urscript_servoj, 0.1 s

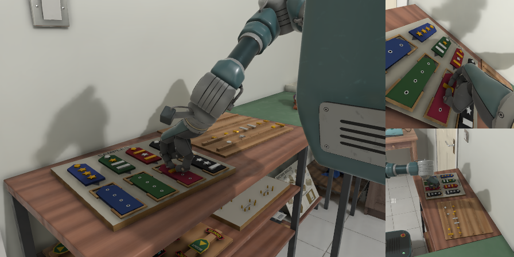R joints 102 23 -126 124 -137 70 -63, 456 0 868, 0 0 -100, 100 0 0, 1, tips 18 34 107, 19 55 109, 6 45 63, -10 43 56, -22 42 51. Torso joints 682. Base. Camera -37 399 1175, 70 -65 -30, -68 -73 -1
servoj([1.7805, 0.4015, -2.2008, 2.1592, -2.3994, 1.2211, -1.0965])
rq_move(251)
set_thumb([0.018, 0.034, 0.107])
set_index([0.019, 0.055, 0.109])
set_middle([0.006, 0.045, 0.063])
set_ring([-0.010, 0.043, 0.056])
set_little([-0.022, 0.042, 0.051])
set_torso([0.682])
set_base([0.000, 0.000, 0.0000])

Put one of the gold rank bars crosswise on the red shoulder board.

rq_move(244)
set_thumb([0.018, 0.031, 0.107])
set_index([0.019, 0.056, 0.109])
set_little([-0.021, 0.042, 0.051])
set_base([0.000, 0.000, 0.0003])
